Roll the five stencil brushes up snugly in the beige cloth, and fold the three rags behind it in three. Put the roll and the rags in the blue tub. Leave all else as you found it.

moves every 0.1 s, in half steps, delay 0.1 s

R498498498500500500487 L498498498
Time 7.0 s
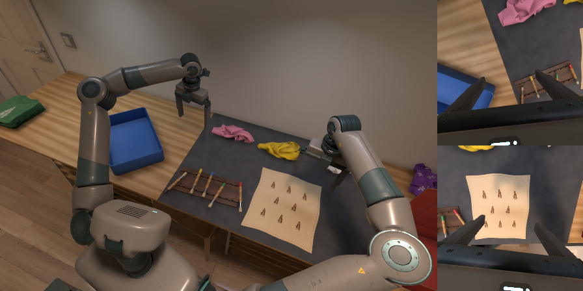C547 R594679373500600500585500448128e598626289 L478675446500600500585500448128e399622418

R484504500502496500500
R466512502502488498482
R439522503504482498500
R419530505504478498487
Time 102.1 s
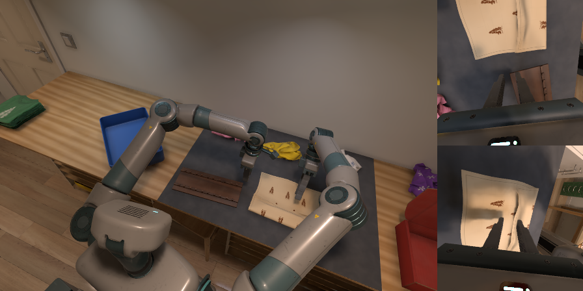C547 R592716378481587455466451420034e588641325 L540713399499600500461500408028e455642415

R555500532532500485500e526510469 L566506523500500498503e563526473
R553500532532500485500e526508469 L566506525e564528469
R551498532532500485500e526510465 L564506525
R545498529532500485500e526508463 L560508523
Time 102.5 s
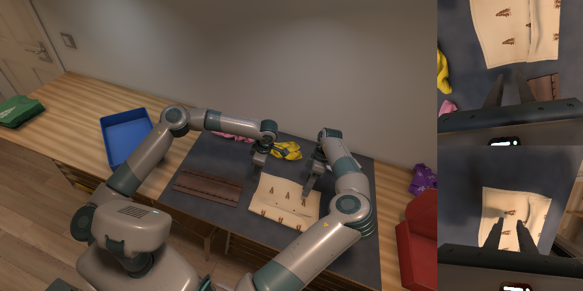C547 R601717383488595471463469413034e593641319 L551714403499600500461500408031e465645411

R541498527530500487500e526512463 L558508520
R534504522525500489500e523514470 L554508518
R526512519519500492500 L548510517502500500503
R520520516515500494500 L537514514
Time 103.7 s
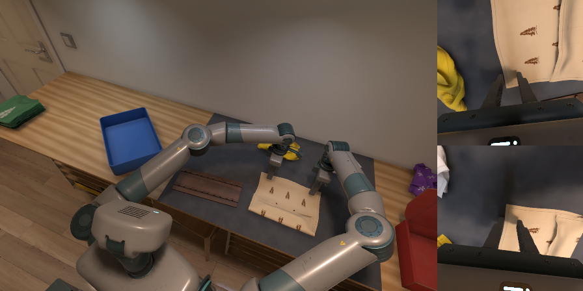C547 R613725391499600499461499408034e601646308 L569724410499600500461500408034e484657399

L500506500
hold
hold
hold
R498500498 L496502500
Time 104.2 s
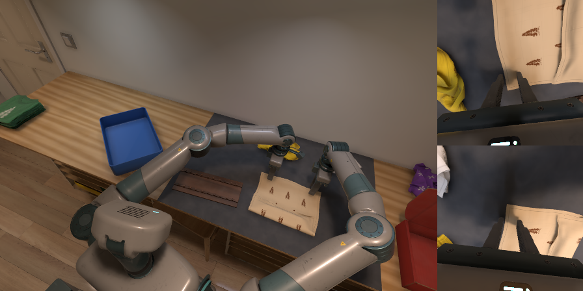C547 R613725391500600500461500408034e601646307 L569725410500600500461500408034e484658399

R498504498 L496504500
R496508498 L496508500
R496512500 L496510498
R496512500 L496512498
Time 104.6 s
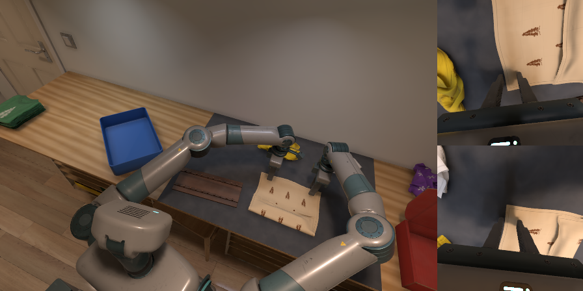C547 R613726391500600500461500408034e601646307 L569726410500600500461500408034e484659399

R496512498 L496512500
R496512498 L496512500
R496510498 L496510500
hold
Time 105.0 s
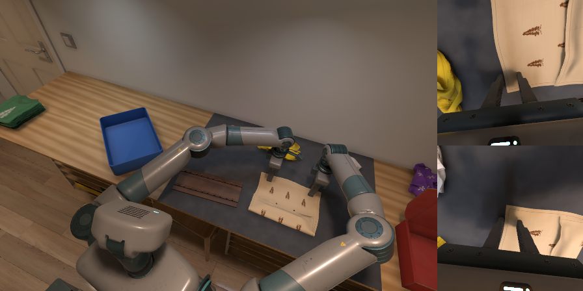C547 R613729391500600500461500408034e602647307 L569729410500600500461500408034e484660400

hold
R496502496500500500494 L496502498500500500493
R497502494500500500488 L495502493500500500487
R495502493 L495502493
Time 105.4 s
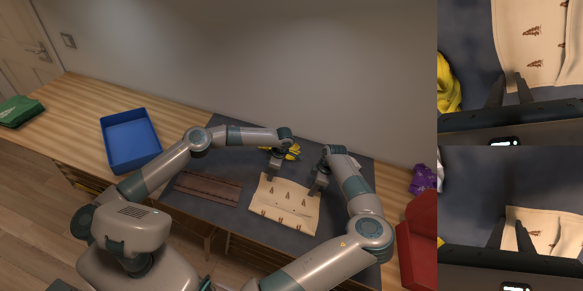C547 R613729391500600500461500408022e602648307 L569729410500600500461500408021e484661400

R495502491500500500494 L495502491500500500495
R495502489 L493502489
R495502491500500500495 L493502489500500500494
R493502489 L491502487
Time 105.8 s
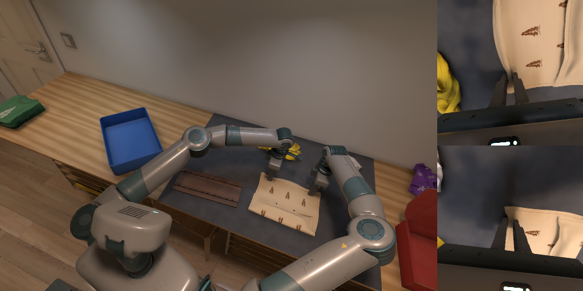C547 R613729390500600500461500408011e602647306 L569729409500600500461500408010e484660400

R493502489500500500495 L493502489500500500495
R493502487500500500495 L491502487500500500495
R493502489 L493502487e500498498
R495502491 L493502489
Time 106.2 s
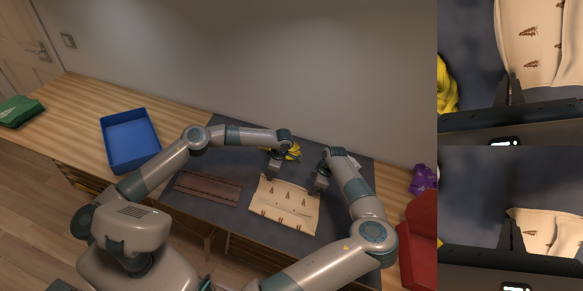C547 R612729389500600500461500408003e603647305 L568729408500600501462501408006e483660401

hold
R497502494
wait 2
R496494496 L495492493
R497484494 L495484491
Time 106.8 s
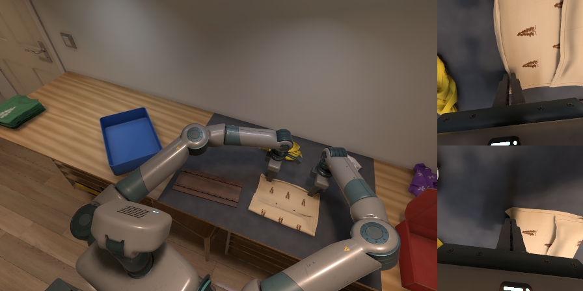C547 R612729388500600501461501408003e603647304 L568729407500600501462501408006e482658401

R497472494 L495472491
R495462491 L493462493
R493454489e492478497 L491456489
R492450485 L490452485
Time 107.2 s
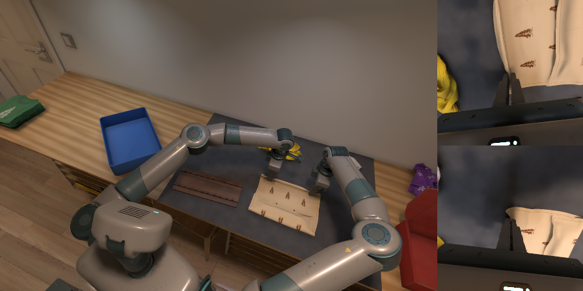C547 R612726387500600500461500408003e603646303 L568726406500600500461500408006e482657401

R490446481 L490446481
R488444479 L488444479
R487442474 L487442474e497466488
R485442474 L485442472
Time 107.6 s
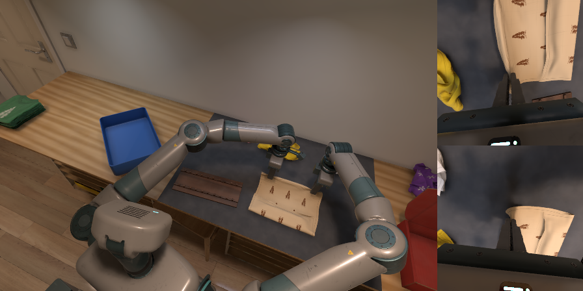C547 R611718385500600500461500408003e602641300 L567718403500600500462500408006e481652400

R485442472 L485444472
R485444470 L485444472
R483448468 L483448468
R482450464 L482452464
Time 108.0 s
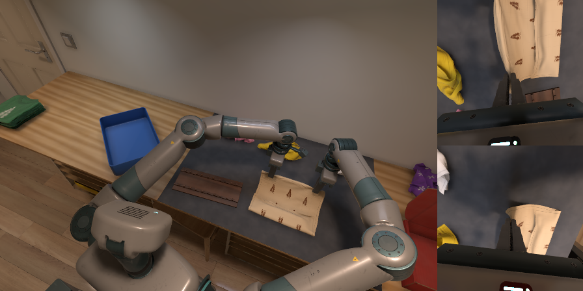C547 R609709380500600500461500408003e602637295 L565709399500600501462501408006e479646399

R480454462 L480456460
R478454457e498478468 L479456455
R479456455 L477456455
R479458455 L477460455e493470489
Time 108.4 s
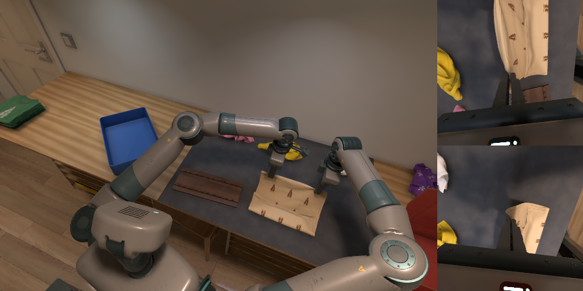C547 R606702374500600500461500408003e602634289 L562702393500600501462501408006e477641399

R477462455 L477462455e493468487
R477464455 L479464455e493474489
R479470455 L479470455e495478491
R479476455 L478476457
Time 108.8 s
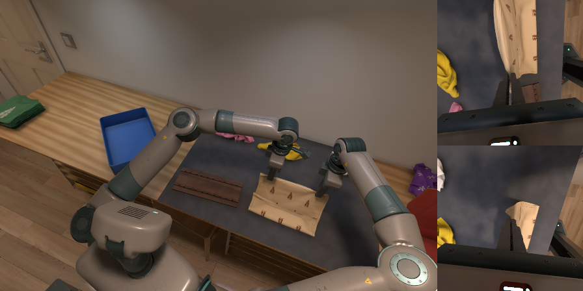C547 R603696367500600501461501408003e602631282 L559696386500600501461501408006e475635397

R479480455 L476480457
R479482455 L477482455
R478482457 L479484455
R478484459 L480486458
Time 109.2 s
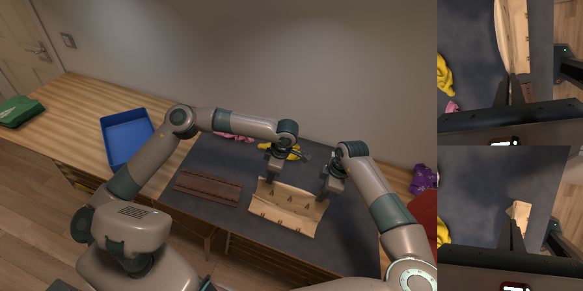C547 R600692360500600500461500408003e602630275 L556692379500600501462501408006e473632397

R482486464 L482488464
R485488470 L483488472
R488490481 L488492481
hold
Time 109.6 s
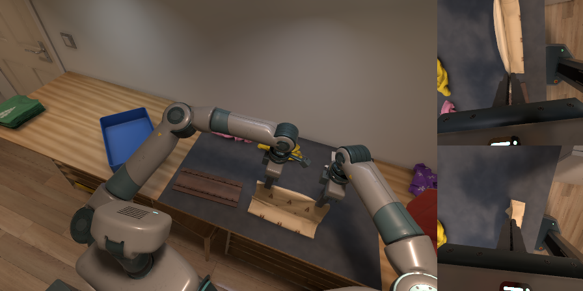C547 R598690354500600500461500408003e603630269 L554690373500600501462501408006e472630396

hold
L496498498
R498498500
hold
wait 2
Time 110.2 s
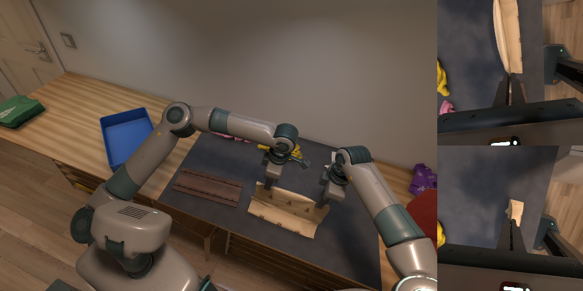C547 R597690353500600500461500408003e603630268 L553690372500600500462500408006e472629396

R491500487e499498494 L491500487
R487504474 L487504474
R480508460 L480508462e499492494
R477510451 L477510453
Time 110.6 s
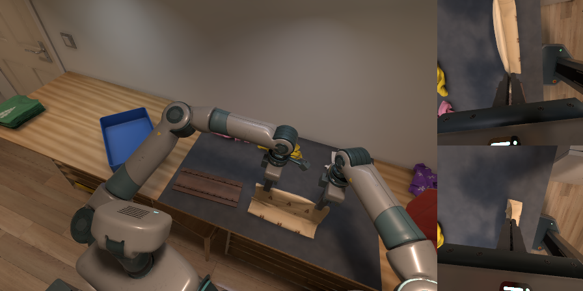C547 R596690351500600500461500408003e603630267 L552690369500600500462500408006e472629396

R475514449 L475516449
R475518449 L475520449
R475524451 L475524451
R477526453 L477526453
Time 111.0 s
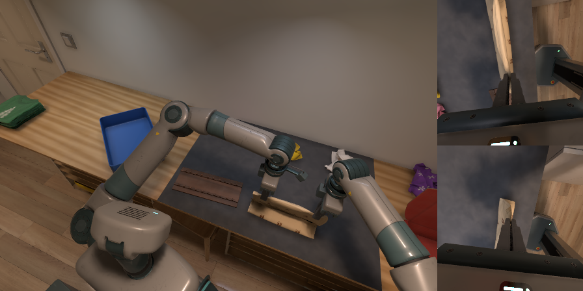C547 R593693343500600501461501408003e604633260 L549693361500600501462501408006e471628395

R478528457 L478528457
R480528462e515538473 L480530462e506502497
R482530464 L482530464
R482532466 L482530466
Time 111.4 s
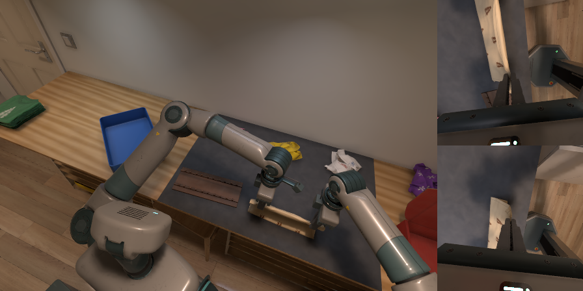C547 R590698336500600500461500408003e606638253 L546698355500600501462501408006e471628395

R483532468 L483532468
R483532470 L483534470
R485532472 L485534472
R485536472 L485536472
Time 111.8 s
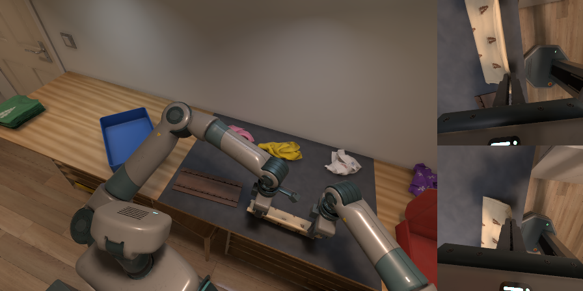C547 R588704331500600500461500408003e607643249 L544704350500600501462501408006e472628395

R487540474 L486542476
R488546479 L488548479
R490552481 L490552483e516520500
R490554483 L490554483e516520500
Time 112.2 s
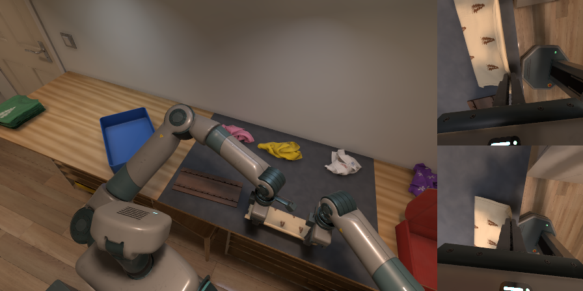C547 R586711327500600500461500408003e608648246 L542711346500600501462500408006e474631395

R492554485e511540493 L492554485e516522500
R491550489e511540495 L491552489e516524502
R495544493 L493544493
R496538498 L496536498
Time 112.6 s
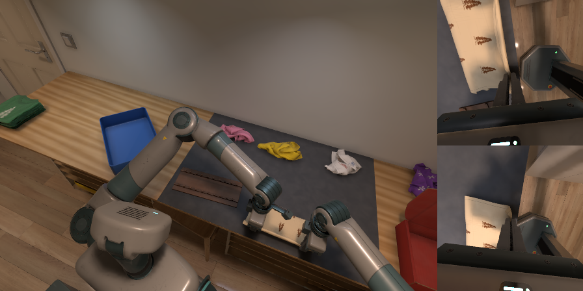C547 R585720325500600500461500408003e610653244 L541720344500600501461500408006e476634395

R498530500 L498532500
R498526502 L498528502
R498522502 L498524502
R498520502 L498518502
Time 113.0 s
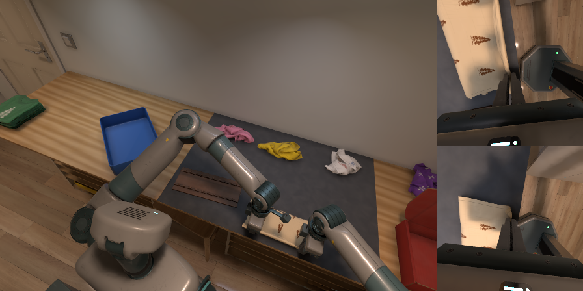C547 R585725325500600500461500408003e611656244 L541725344500600500462500408006e477636396

L498512502
hold
hold
hold
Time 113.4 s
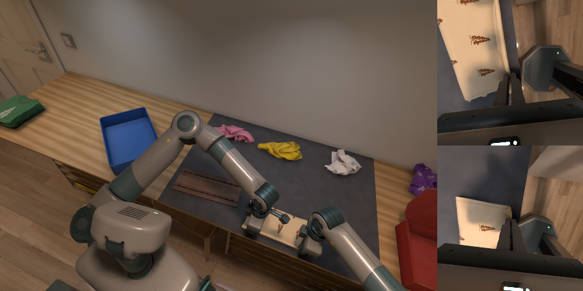C547 R585727326500600500461500408003e611657245 L542727344500600500461500408006e478638396

hold
R498498500500500500505
hold
R498496500500500500505 L498496500500500500504
R496496498
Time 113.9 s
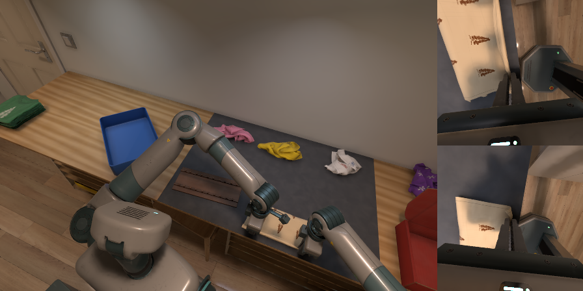C547 R585727326500600500461500408005e611657245 L542728344500600500461500408006e478638396

L496496498
hold
R498496500500500500506 L496496498500502500506
R498496500
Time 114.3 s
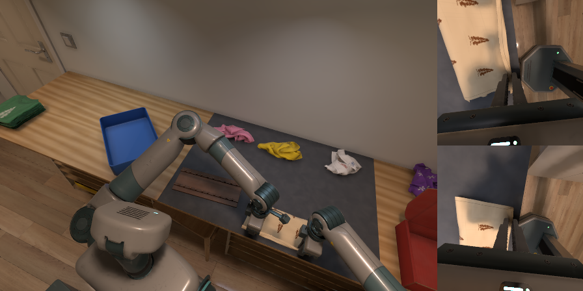C547 R585727325500600500461500408010e611657245 L541727344500600500461500408010e478638396

L498496500500500500500
hold
R496492498 L496494498
R496486498 L496486498
R494476495500500498503 L496478496500500500503
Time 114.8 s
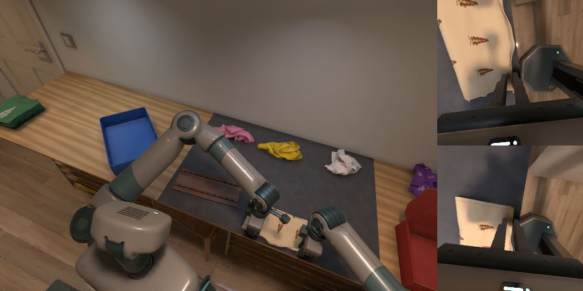C547 R585727325499600500461500408016e611657245 L541727344500600500461500408016e478638396

R495470493 L496470496
R495468493 L495468493
R494470495 L495470493
R496476496 L494476495e497486492
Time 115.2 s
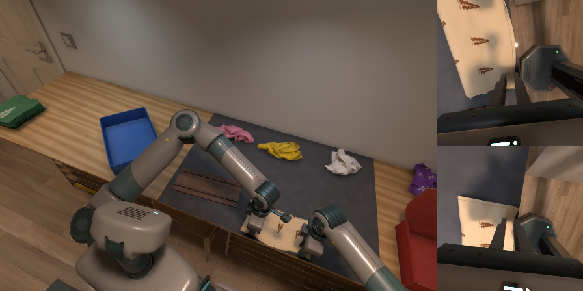C547 R585723325500600500461500408019e611656244 L541723343500600500461500408019e477636395

hold
hold
hold
hold
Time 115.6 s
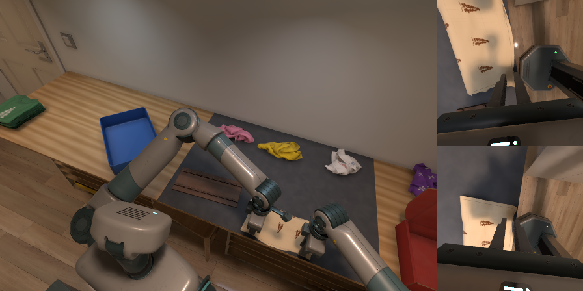C547 R585720324500600500461500408019e610656243 L541720343499600500461500408019e476634395

R496490504500500500507e498486504 L492490503498500496500
R495484508500500500514e499486508 L485484506499500494500
R495476511e498482514 L474474513497500492500
R494474515500500500507e498482516 L470470519497500490500
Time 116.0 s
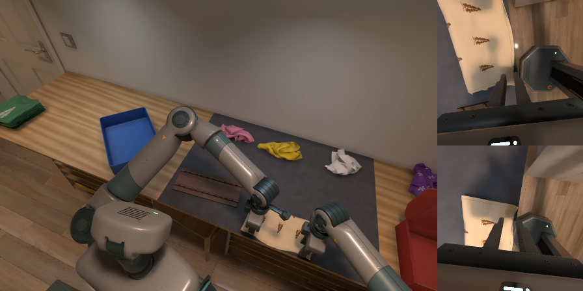C547 R585719325500600500461500408033e610655244 L540719343501600500461500408019e475633396

R496474518 L466470520495500489500
R496476520500500500506 L466472520495500489500
R491484525 L465478524497500490500
R488492533500500500507 L465484530499500488500
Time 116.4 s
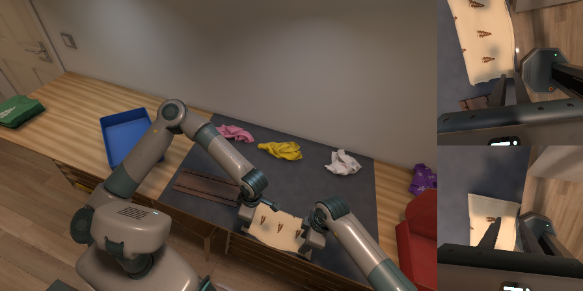C547 R584715328500600500461500408046e610651247 L535715347507600498461501408019e467631401

R483498542 L464488536499502488500
R480500550500500500506 L463490540501502488500
R476500556 L463492542502500486500
R474502557500500500507 L465494542502500486500
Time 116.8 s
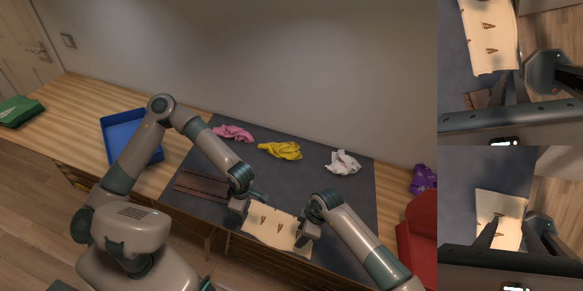C547 R582715335500600500461500408059e610648253 L530713353514599497461503408019e457630407

R473502559e495470568 L467494541502500486500e436500535
R473502559500500500507 L470494539500500486500e438502533
R473502559 L474494533500500486500
R474502557502500500506 L477494528501500488500
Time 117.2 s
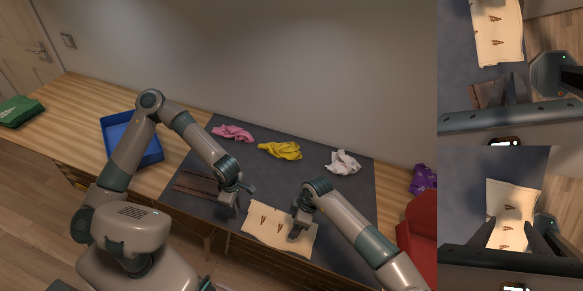C547 R578716344500600499461499408073e609643264 L525712359522597498461507408019e447629413

R474502554 L484496516501502492500
R476502550502500500507
R479502542 L496498502
R484502534
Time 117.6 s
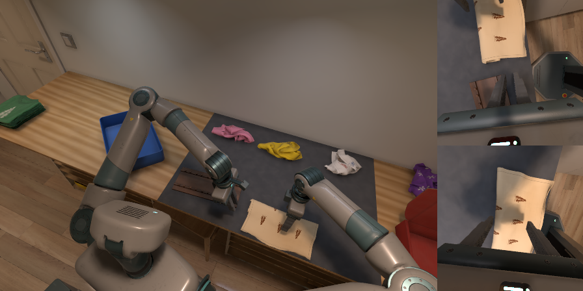C547 R574716353499600500461499408086e607640274 L523712362526596498461509408019e441630416

R487500523
R493498513
hold
hold
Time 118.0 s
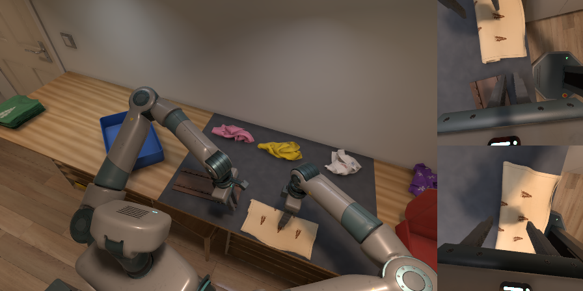C547 R573717357499600500461500408086e606639279 L523712362526596498461509408019e440630416

hold
R496502500
R496508498500500498497
R496516498
R496520498
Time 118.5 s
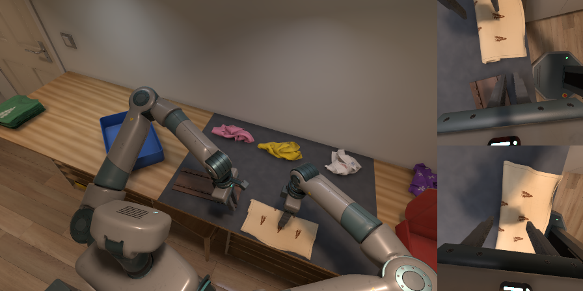C547 R573717357500600500461500408083e607639279 L523712362526596498461509408019e440630416

R496524498
R498526498
R498528498e503510506
R496528498e503510506
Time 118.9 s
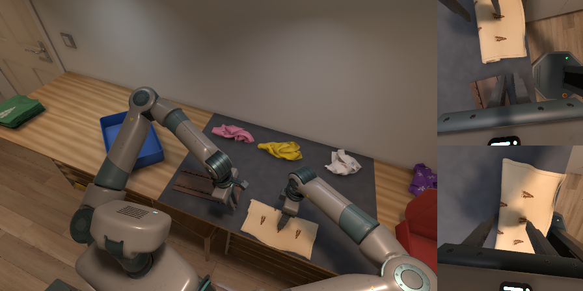C547 R573722357500600500461500408083e607641280 L523712362526596498461509408019e440630416

R496528498500500500497e503510506
R496526498e503512506
R496522498e503510506
R496516498
